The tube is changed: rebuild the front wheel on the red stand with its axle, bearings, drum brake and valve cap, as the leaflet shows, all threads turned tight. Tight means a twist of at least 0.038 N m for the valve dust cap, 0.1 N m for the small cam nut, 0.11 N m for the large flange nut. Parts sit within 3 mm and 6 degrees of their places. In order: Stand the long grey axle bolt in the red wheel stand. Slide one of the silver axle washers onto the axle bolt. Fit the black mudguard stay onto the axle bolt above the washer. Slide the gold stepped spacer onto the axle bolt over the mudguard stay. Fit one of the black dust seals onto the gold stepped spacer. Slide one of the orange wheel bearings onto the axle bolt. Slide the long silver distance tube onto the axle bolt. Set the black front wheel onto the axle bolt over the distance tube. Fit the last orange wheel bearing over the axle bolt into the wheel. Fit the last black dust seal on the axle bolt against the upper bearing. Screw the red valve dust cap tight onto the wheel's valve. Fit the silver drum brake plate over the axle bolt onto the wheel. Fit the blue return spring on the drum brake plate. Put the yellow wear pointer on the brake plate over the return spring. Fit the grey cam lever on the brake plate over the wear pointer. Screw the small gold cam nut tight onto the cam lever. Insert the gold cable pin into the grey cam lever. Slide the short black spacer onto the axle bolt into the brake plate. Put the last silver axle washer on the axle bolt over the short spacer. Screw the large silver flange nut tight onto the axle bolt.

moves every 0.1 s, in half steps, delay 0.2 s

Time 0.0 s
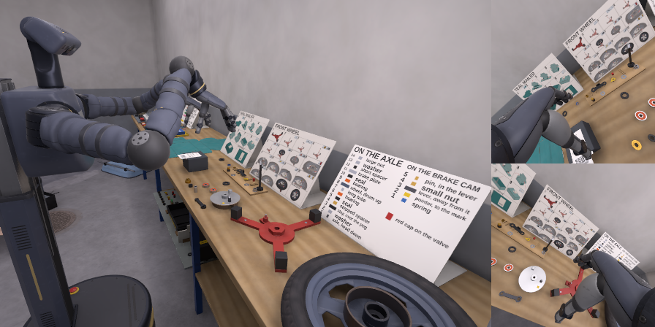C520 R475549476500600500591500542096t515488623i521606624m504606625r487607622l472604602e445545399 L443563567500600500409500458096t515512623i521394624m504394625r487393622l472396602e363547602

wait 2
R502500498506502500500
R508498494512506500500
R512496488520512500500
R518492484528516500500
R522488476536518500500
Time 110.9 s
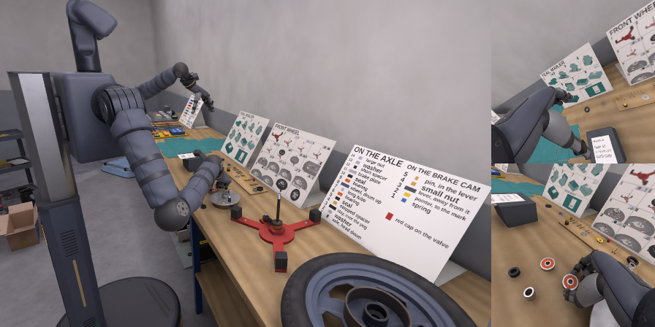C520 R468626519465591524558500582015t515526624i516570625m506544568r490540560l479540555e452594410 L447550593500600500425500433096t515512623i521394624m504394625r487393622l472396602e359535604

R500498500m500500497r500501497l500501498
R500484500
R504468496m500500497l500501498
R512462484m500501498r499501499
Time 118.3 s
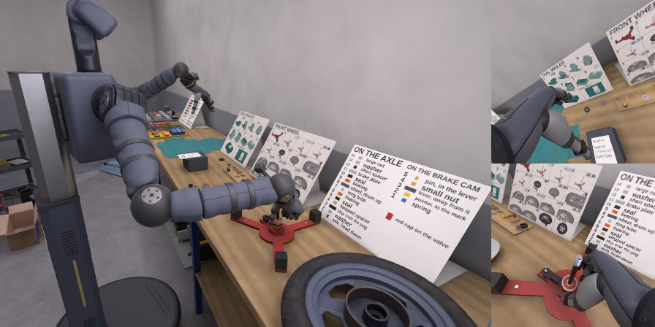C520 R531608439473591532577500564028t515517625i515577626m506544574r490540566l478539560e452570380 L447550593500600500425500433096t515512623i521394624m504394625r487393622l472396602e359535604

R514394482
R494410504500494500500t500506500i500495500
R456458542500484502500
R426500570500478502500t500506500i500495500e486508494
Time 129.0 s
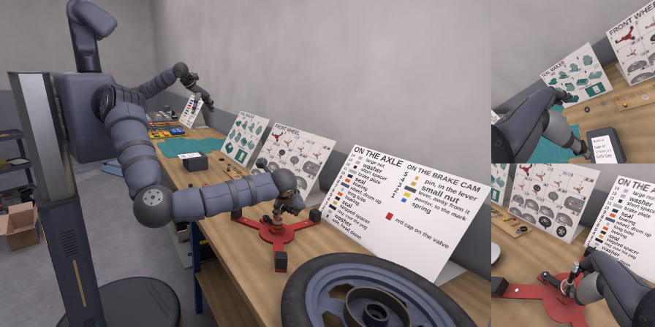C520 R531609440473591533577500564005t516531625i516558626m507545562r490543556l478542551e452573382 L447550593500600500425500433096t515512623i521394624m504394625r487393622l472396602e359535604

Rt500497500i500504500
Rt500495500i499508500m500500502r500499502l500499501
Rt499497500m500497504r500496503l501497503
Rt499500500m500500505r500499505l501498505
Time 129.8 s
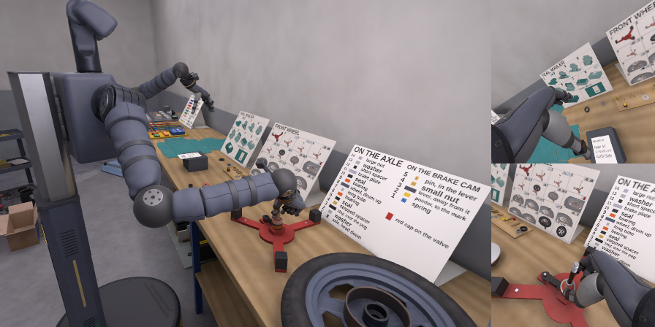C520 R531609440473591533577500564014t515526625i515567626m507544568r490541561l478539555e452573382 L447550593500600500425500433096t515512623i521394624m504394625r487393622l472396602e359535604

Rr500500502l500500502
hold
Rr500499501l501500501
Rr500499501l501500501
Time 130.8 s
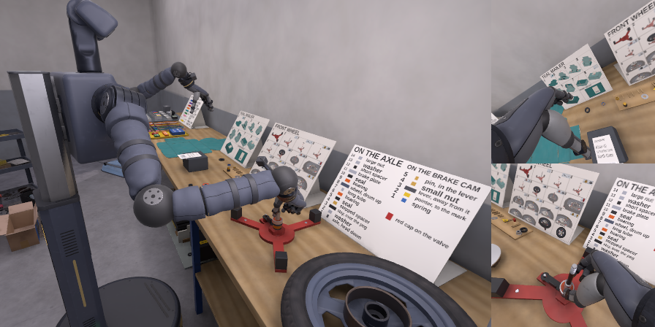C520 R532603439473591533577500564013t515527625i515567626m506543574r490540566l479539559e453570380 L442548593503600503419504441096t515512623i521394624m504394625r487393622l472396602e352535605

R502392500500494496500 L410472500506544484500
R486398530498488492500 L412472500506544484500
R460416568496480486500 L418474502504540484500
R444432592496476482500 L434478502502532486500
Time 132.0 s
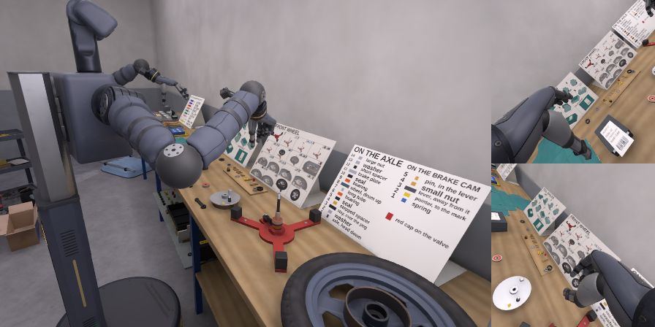C520 R506553481495598521541483589013t515527625i515566625m506543574r490540566l479539559e471538380 L413539593525597504404526488096t515512623i521394624m504394625r487393622l472396602e305532598

R446444582506480484500e514354530
R456454570506484488500e510390536
R470468550506490492500
R484480528504494494500
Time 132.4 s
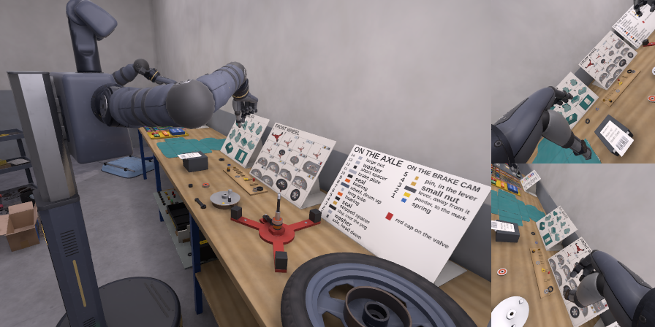C520 R494541499504597524526476594013t515527625i515566625m506543574r490540566l479539559e475507386 L412539593525597504404526488096t515512623i521394624m504394625r487393622l472396602e305532598

R494492512
R500498502
hold
hold
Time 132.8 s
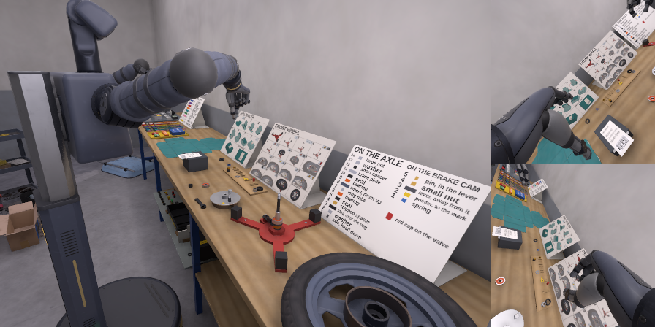C520 R492539503506597525522474594013t515527625i515566625m506543574r490540566l479539559e475502389 L412539593525597503404526488096t515512623i521394624m504394625r487393622l472396602e305532598

hold
hold
B500500497
B500500492
B500500485
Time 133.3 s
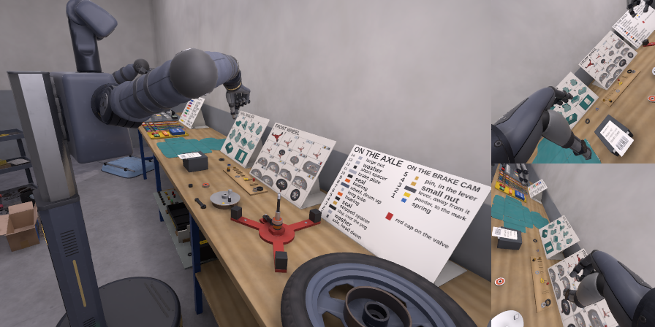C520 R492539503506597525523474594013t515527625i515566625m506543574r490540566l479539559e475502389 L413539593525597503404526488096t515512623i521394624m504394625r487393622l472396602e305532598

B500500479
L500500498500502500500 B500500473
R500500498 B500500468
R500500498 B500500463
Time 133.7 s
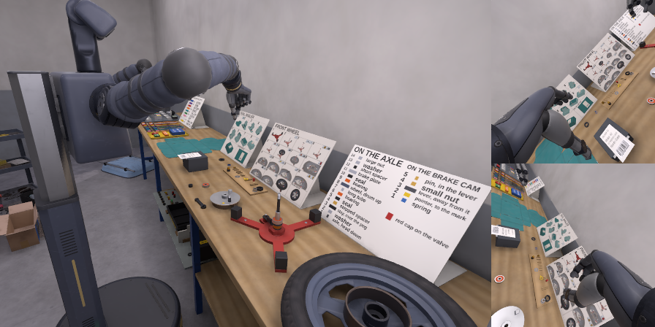C520 R494539497507597525527474593013t515527625i515566625m506543574r490540566l479539559e470502382 L418539591526597502404526493096t515512623i521394624m504394625r487393622l472396602e313532602

L502498498 B500500458
R500500498 B500500452
B500500447
B500500443
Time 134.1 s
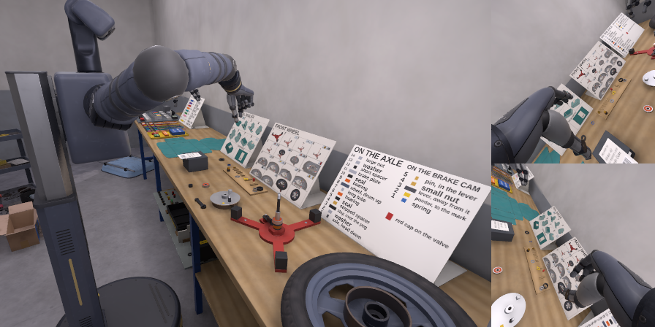C520 R496539479510597524540474588013t515527625i515566625m506543574r490540566l479539559e458502369 L435538582526597498404526507096t515512623i521394624m504394625r487393622l472396602e330532607

L500500500 B500500439
L500500500 B500500435
R500500498 B500500431
B500500428
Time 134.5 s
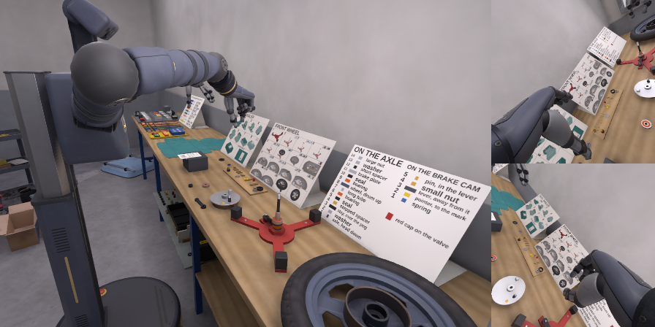C520 R495539454515597521555474579013t515527625i515566625m506543574r490540566l479539559e438503354 L454539567525597494407526525096t515512623i521394624m504394625r487393622l472396602e356532611

B500500425
B500500422
B500500420
B500500418
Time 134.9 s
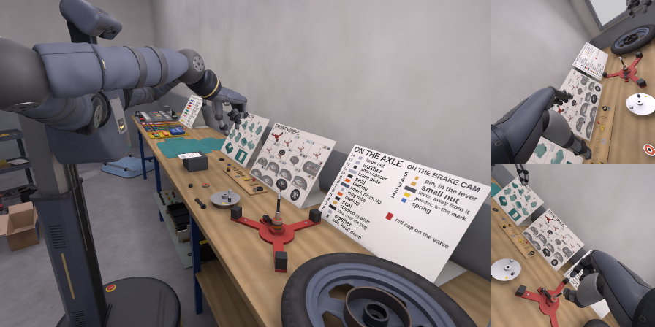C520 R490539428519597518570474567013t515527625i515566625m506543574r490540566l479539559e409503340 L472539547523597489413526543096t515512623i521394624m504394625r487393622l472396602e389532609

L500500498 B500500417
B499500416
B499500415
B500500415
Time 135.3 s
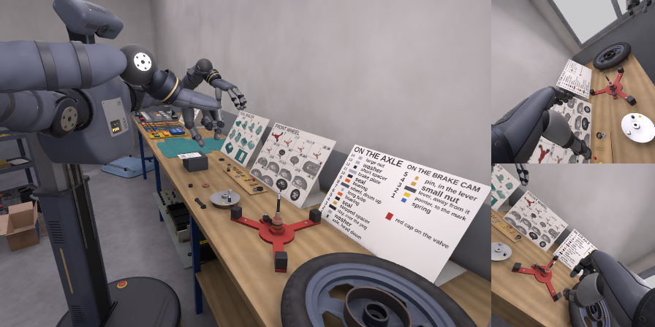C520 R475539398523597513584474547013t515527625i515566625m506543574r490540566l479539559e375503333 L488539518520597483427526563096t515512623i521394624m504394625r487393622l472396602e423533599

B500500415
B500500416
B500500417
B500500419
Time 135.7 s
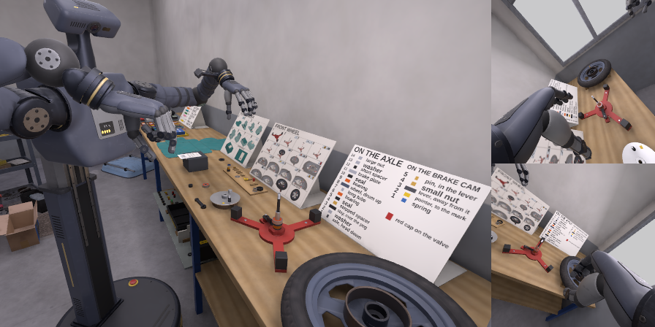C520 R453539372525597507594474524013t515527625i515566625m506543574r490540566l479539559e340503335 L496539484515597479446526580096t515512623i521394624m504394625r487393622l472396602e454533579

B500500420
B500500423
B500500426
L500500502 B500500429
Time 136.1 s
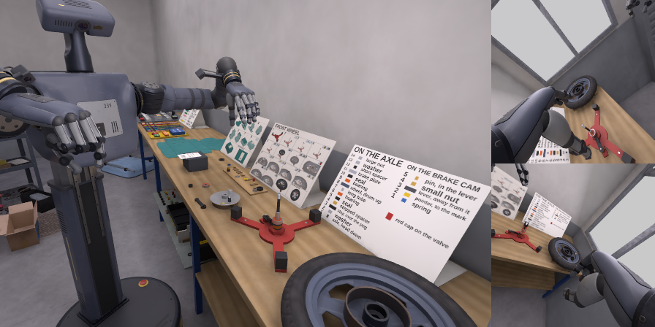C520 R426539354526597500597474500013t515527625i515566625m506543574r490540566l479539559e308503345 L495539452509597476467526591096t515512623i521394624m504394625r487393622l472396602e478532554

B500500432
B500500436
B500500441
B500500445
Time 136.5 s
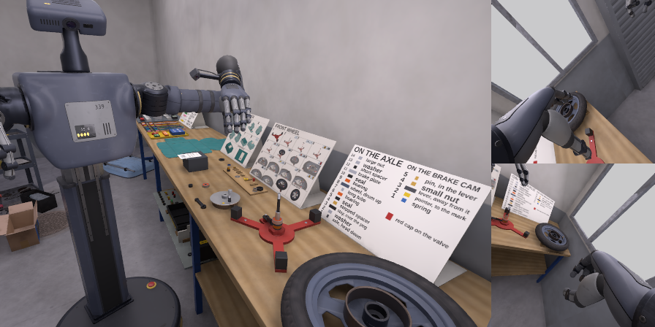C520 R400539343526597495594474480013t515527625i515566625m506543574r490540566l479539559e283503359 L488539424504597475487526596096t515512623i521394624m504394625r487393622l472396602e493532529

B500500450
B500500455
R502500502 L502498502 B500500460
B500500465
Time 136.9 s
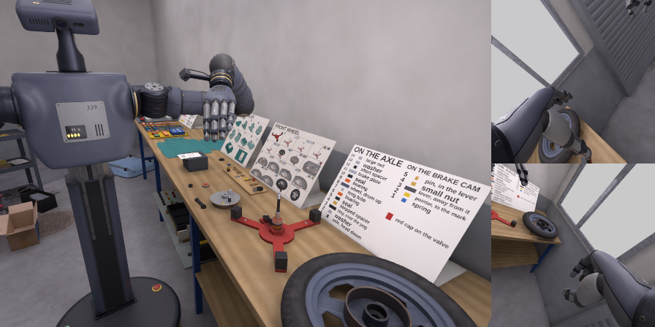C520 R379539339524597491590474464013t515527625i515566625m506543574r490540566l479539559e267503373 L479539405500597474503526597096t515512623i521394624m504394625r487393622l472396602e501532508

B500500471
B500500476
L500500502 B500500482
R502498500 B500500488
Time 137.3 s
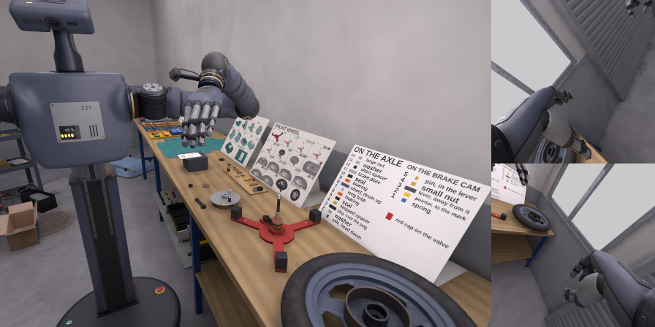C520 R366539338523597488586474455013t515527625i515566625m506543574r490540566l479539559e258503383 L472538394497597475513526596096t515512623i521394624m504394625r487393622l472396602e504532496

L502500502 B500500495
R502500500 B503500499
B510500500
B520500500
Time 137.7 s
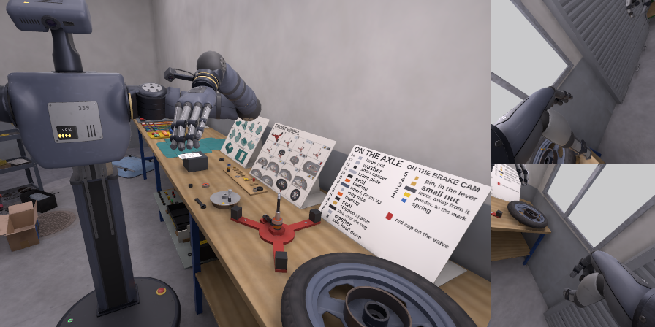C520 R362538338523597487584474453013t515527625i515566625m506543574r490540566l479539559e257502385 L470538391496597474515526595096t515512623i521394624m504394625r487393622l472396602e504532492

B530500501
B540500501
L502504494 B548500501
B555500501
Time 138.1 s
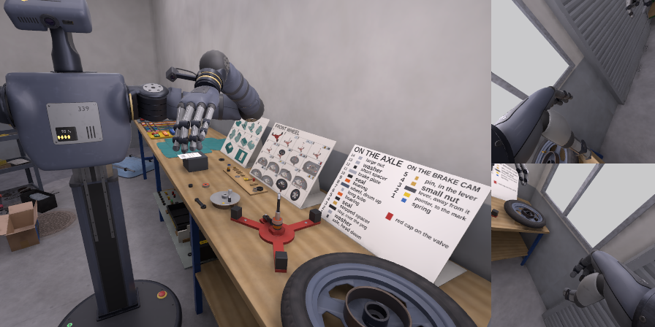C520 R366538330523596487584474453013t515527625i515566625m506543574r490540566l479539559e262502374 L474538382496597474516526595096t515512623i521394624m504394625r487393622l472396602e510532481

B560500501
B564500501
B566500501
B567500500
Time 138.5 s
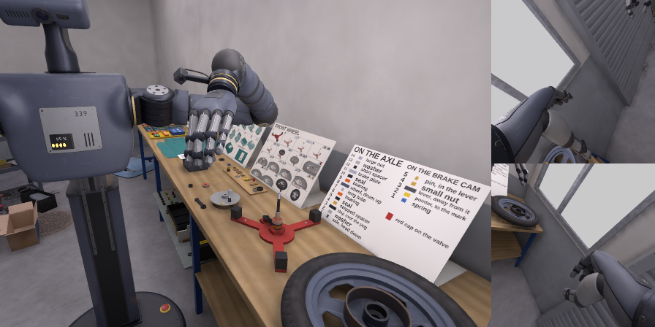C520 R377539307523597487584474453013t515527625i515566625m506543574r490540566l479539559e273502350 L485538360496597474515526595096t515512623i521394624m504394625r487393622l472396602e521532458

B566500500
B564500500
B560500501
B554500500
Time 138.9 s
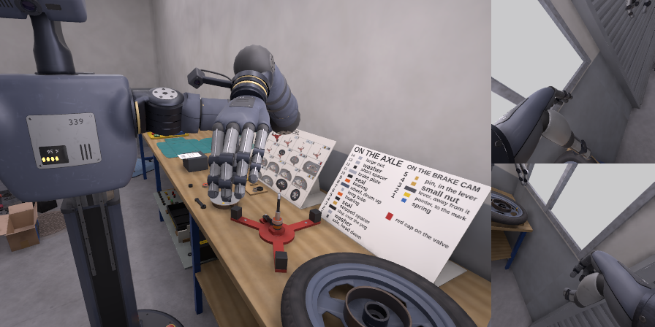C520 R391539280523597488584474453013t515527625i515566625m506543574r490540566l479539559e286502324 L499539333496597475515526595096t515512623i521394624m504394625r487393622l472396602e534532432

B546500500
B538500500
B530500501
B520500500
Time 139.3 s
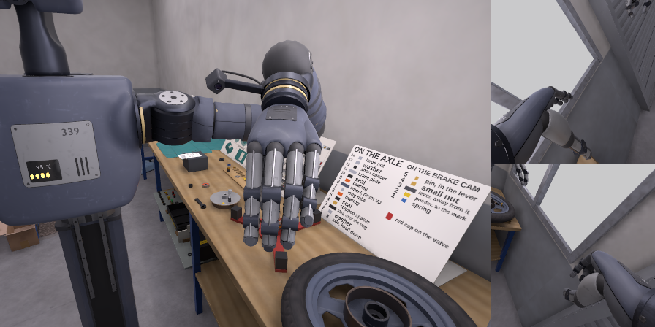C520 R402539258523597488584474453013t515527625i515566625m506543574r490540566l479539559e296502305 L510539311496597475515525596096t515512623i521394624m504394625r487393622l472396602e543532414

B509500500
B502500506
B500500521
R500498504 B500500540
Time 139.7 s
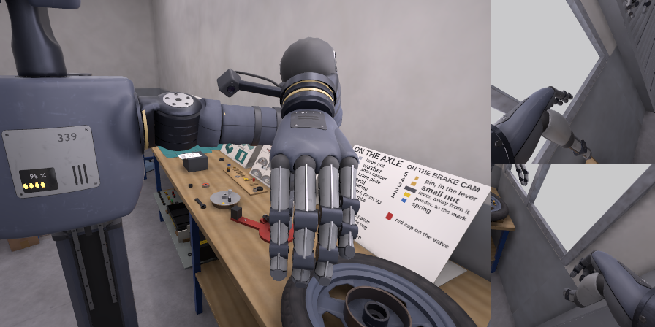C520 R405539253523597488585474454013t515527625i515566625m506543574r490540566l479539559e299502300 L512539307496597475515525596096t515512623i521394624m504394625r487393622l472396602e545532410

R506500500500498500500 L506502500 B499500554
B500500560
L502500504 B500500558
L498498504500498500500 B500500550
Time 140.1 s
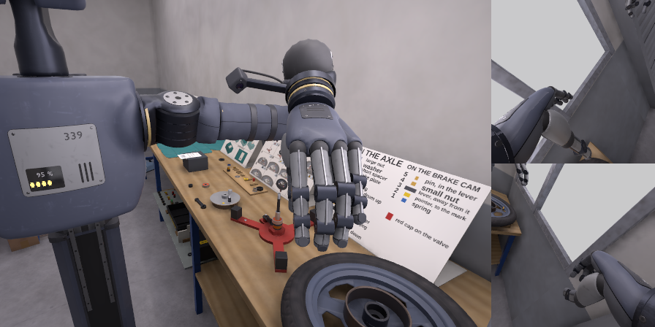C520 R425539255525597492591474468013t515527625i515566625m506543574r490540566l479539559e312502285 L523539324500597474500526597096t515512623i521394624m504394625r487393622l472396602e540532430

L496498500 B500500535
L496500496500500500500 B500500517
R498502496 L498500494
hold
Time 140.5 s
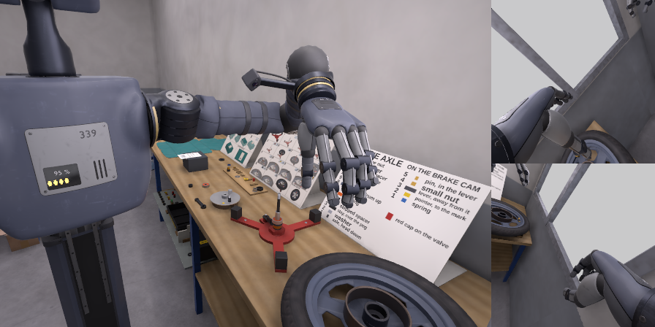C520 R439538258525597494594474478013t515527625i515566625m506543574r490540566l479539559e324502275 L529538338503597474489526596096t515512623i521394624m504394625r487393622l472396602e534532445

hold
R498498502500502500500
R500498502
hold
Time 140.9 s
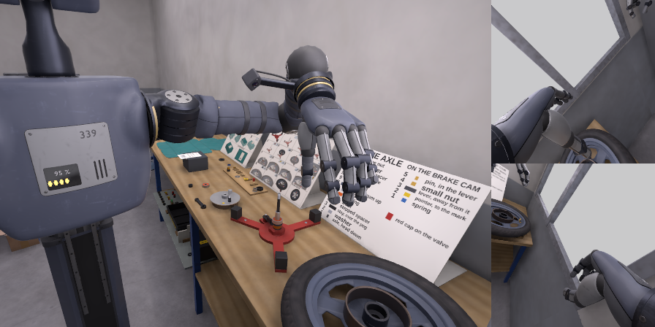C520 R438539258526597494594474478013t515527625i515566625m506543574r490540566l479539559e324502275 L529538337503597474489526596096t515512623i521394624m504394625r487393622l472396602e534532445

hold
hold
R498500498
R490502494500502500500
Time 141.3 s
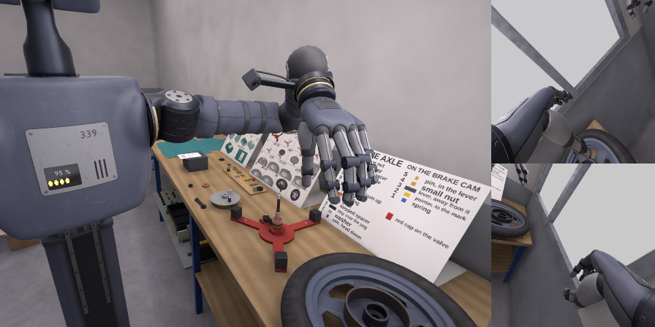C520 R438539258525597494594474477013t515527625i515566625m506543574r490540566l479539559e324502275 L529538337503597474489526596096t515512623i521394624m504394625r487393622l472396602e534532445

R480504486500506500500
R472508478498510500500e480528508
R466512474498512500500e476536510
R464516474500512500500e476552508
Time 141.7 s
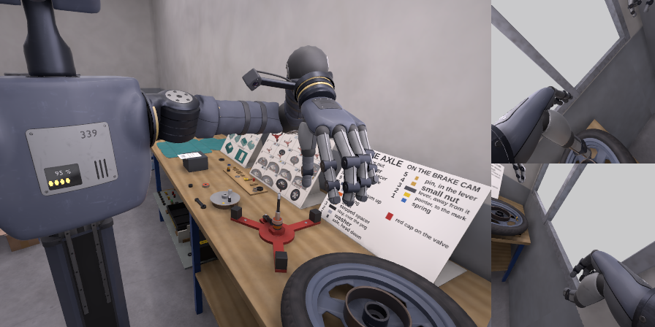C520 R435540255525596493593474473013t515527625i515566625m506543574r490540566l479539559e321507276 L529538337503597474489526596096t515512623i521394624m504394625r487393622l472396602e534532445

R466522476502510500500e478564506
R472526480502510500500e486572502
R482528486502508500500
R494530492502504500500e504574492
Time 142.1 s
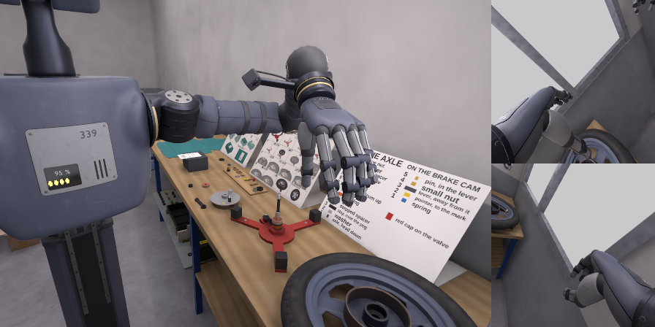C520 R427544250525596491590473465013t515527625i515566625m506543574r490540566l479539559e317521277 L529538337503597474489526596096t515512623i521394624m504394625r487393622l472396602e534532445

R506530500e518576486
R520526506500498500500e530572480
R528524510500496502500e534560478
R532516512498494502500e536550478
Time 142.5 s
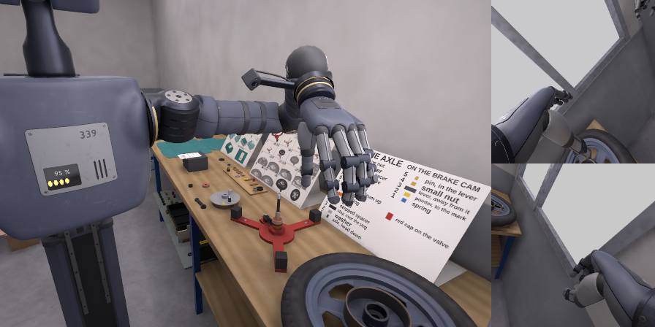C520 R428551249525596492589474464013t515527625i515566625m506543574r490540566l479539559e320537275 L529538337503597474489526596096t515512623i521394624m504394625r487393622l472396602e535533444

R530510514498494500500
R526506514498496500500
R520504510498496502500
R512502506
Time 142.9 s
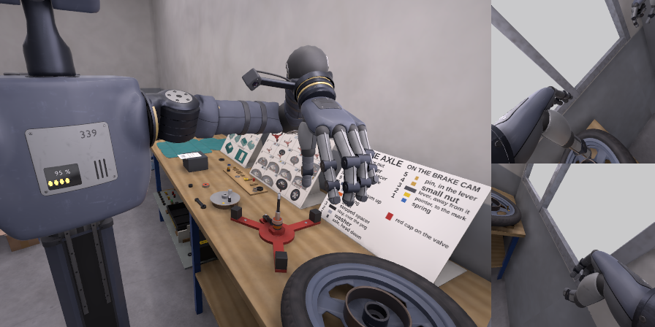C520 R435553252525596492591474468013t515527625i515566625m506543574r490540566l479539559e328546270 L529538337503597474489526596096t515512623i521394624m504394625r487393622l472396602e534532444

hold
hold
hold
hold
Ri500501500
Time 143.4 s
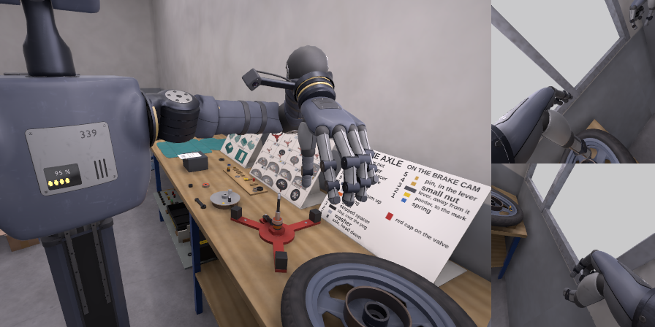C520 R436554253524597492592474469013t515527625i515566625m506543574r490540566l479539559e330548269 L529538337503597474489526596096t515512623i521394624m504394625r487393622l472396602e534532445

Rt500496501i500506502m500500504r500500501
Rt500484501i500519502m500502519r500497512l501498505
Rt500471500i501526501m498522541r498512541l500500526
Rt500468498i503529498m497555544r497539553l497523545
Rt500477497i506521497m499552528r497565538l492559538
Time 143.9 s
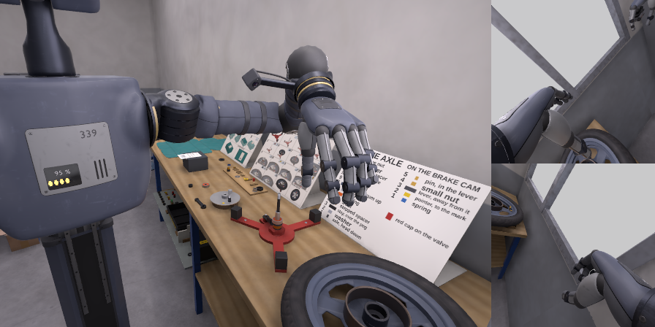C520 R436554253524597492592474469040t515511626i515585627m505547598r490538585l480536569e330548269 L529538337503597474489526596096t515512623i521394624m504394625r487393622l472396602e534532445

Rm501534507r500547515l493557517
Rm501517500r501523500l497534497
Rr500511498l500512495
R502500504t500501500i500499500m500503499r500506498l500507497 L502502502500498500500t500499500r500502500l500501501
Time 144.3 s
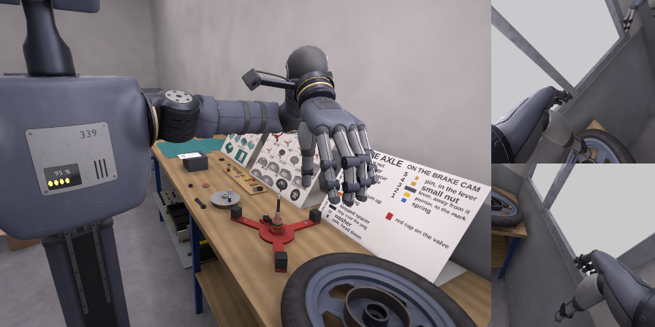C520 R436554253524597492592474469096t515488623i521604625m504602626r488599624l472595607e330548269 L529538337503597474489526596096t515512623i521394624m504394625r487393622l472396602e534532445

R518508516500496500500l499507497 L514512506504488500500t500494502i500503501m500502500
R538518530500490498500i500501500m500499500 L530526512508476502500t500499500i500502500
R560528546498484498500 L548540518512462504500i500501500
R578536558498480498500 L558550524514452504500
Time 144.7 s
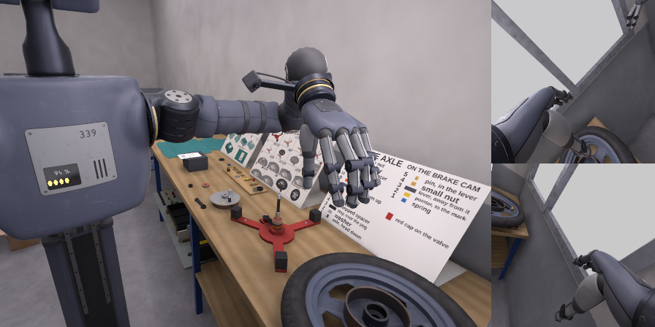C520 R440555256525596493592474472096t515490623i521600626m504605625r488605622l472602603e334551268 L532541339505597478480523595096t515509624i521397625m504395625r488395622l472397603e534532445

R590540568500476498500 L564554526514448504500t500501500i500499500
R594542572500474498500 L566556526514446506500
R594544574500476498500 L566556526514446508500
R594544574500476496500 L566556526512446510500
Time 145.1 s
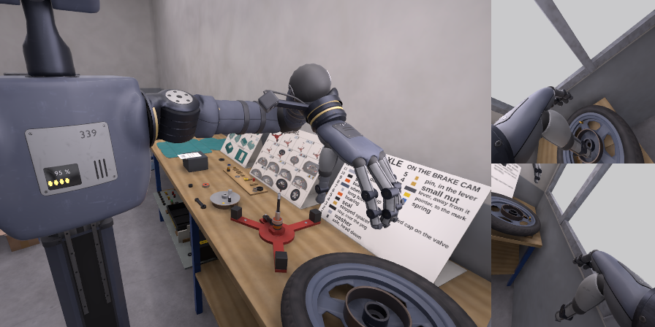C520 R459564270527596497596473489096t515490623i521603625m504605625r488605622l472603603e354563264 L545553344506599490445512582096t515511623i521396625m504396625r488395622l472397603e534533446

R594544574500476496500 L566556526512446512500
R594544574500476496500 L566556528510446512500
R596544572500474496500 L568556528510446512500
R594544572500474496500 L568556528508446514500
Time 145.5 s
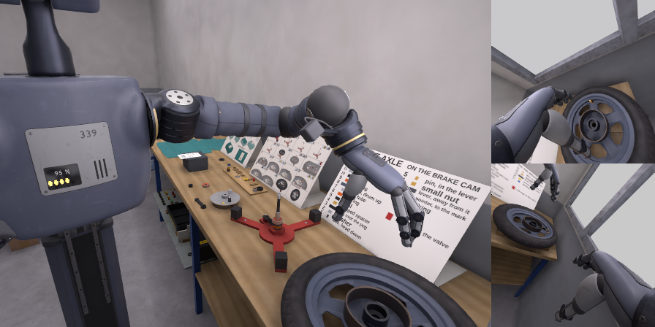C520 R480574287529596502595471506096t515490623i521603625m504605625r488605622l472603603e375573267 L560565351499600500416499554096t515511624i521396625m504396625r488395622l472397603e535537443

R594544572500476496500 L568556528506446514500
R594542572502476496500 L566556528504446514500
R596542572502476496500 L566556530502446516500e506512478
R596544572500476496500 L568556530502446516500
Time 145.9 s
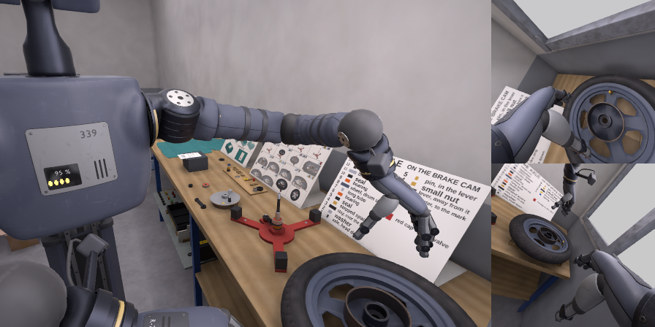C520 R504584305530595509591469527096t515490623i521603625m504605625r488605622l472603603e395578273 L576579358485599501402485510096t515511624i521396625m504396625r488395622l472397603e536541438

R594546572500476496500 L568554530500448514500
R592544570502476496500 L566556530498448514500
R586540564502478496500 L564554530496448514500
R578534556502482496500 L558550528494452512500
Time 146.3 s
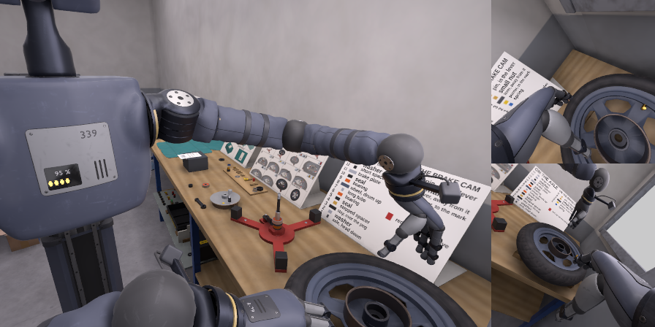C520 R524594322529594515584467544096t515490623i521603625m504605625r488605622l472603603e414578283 L591592364474596492408473470096t515511624i521396625m504396625r488395622l472397603e538544431

R558526542502486498500e554480534 L544538522496462508500
R538518526502492498500e536476514 L530526514498474506500
R518508508e516484502 L514512506498488502500
hold
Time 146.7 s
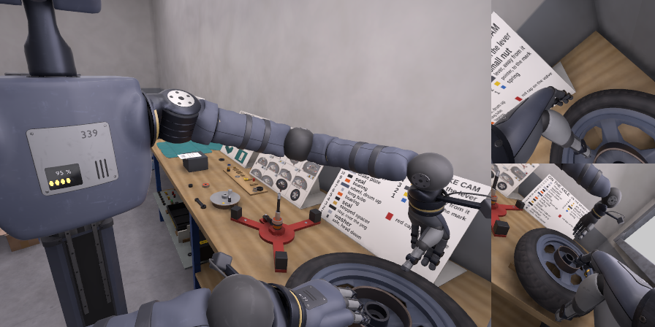C520 R535599331529594518579466551096t515490623i521603625m504605625r488605622l472603603e427573291 L599599368470594482420466450096t515511624i521396625m504396625r488395622l472397603e538548424

R498500498
R498500500500500500500 L500498502
R500502500 L500502502
R502512498500498500500e500496494 L502512498
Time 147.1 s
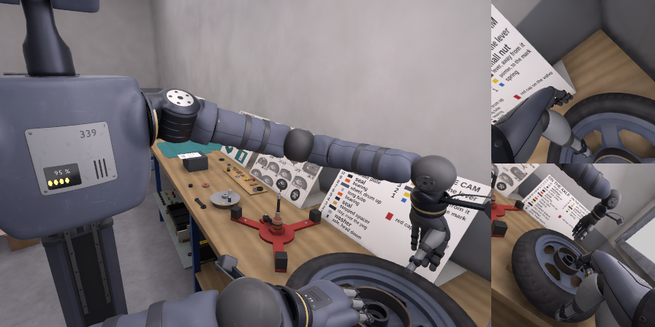C520 R536599331529594518579466551096t515490623i521603625m504605625r488605622l472603603e427573291 L600600369471594481421466450096t515511624i521396625m504396625r488395622l472397603e538548424

R500524496e500492490 L502524496502498498500
R500532494e498490490 L500532496
R500536494e500492492 L500534498500500500500
R500538498e500494494 L500536500
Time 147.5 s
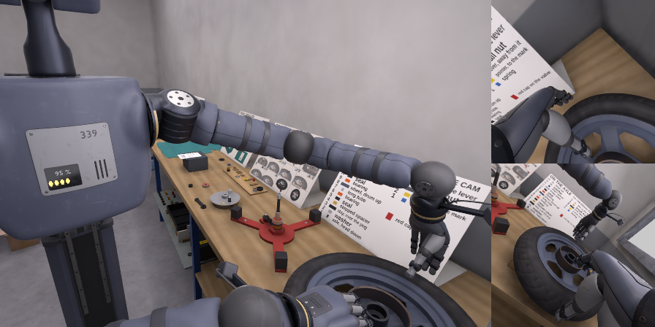C520 R536604330529594519579466551096t515490623i521603625m504605625r488605622l472603603e427571289 L600604368472594482421467449096t515511624i521396625m504396625r488395622l472397603e538549423

R500536500e502494494 L500536500
R500532500e502492496 L500534500
R498532498e502494498 L500530500
R498526500e502496500 L498524500
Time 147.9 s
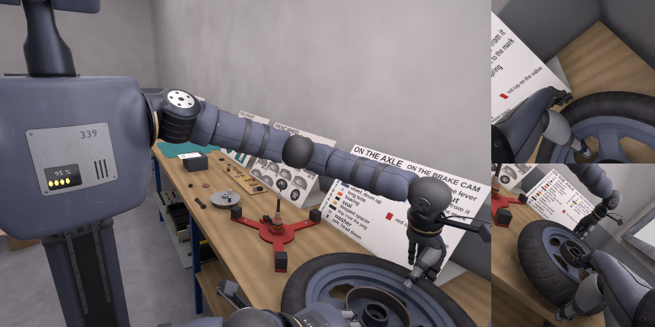C520 R536612330529594518579466551096t515490623i521603625m504605625r488605622l472603603e428570288 L600612368471594482421466449096t515511624i521396625m504396625r488395622l472397603e537552422

R498520500e502498500 L498520500
R500516500e504498500 L500518500
R500516500e504498500 L500514500
R500510500 L500508500
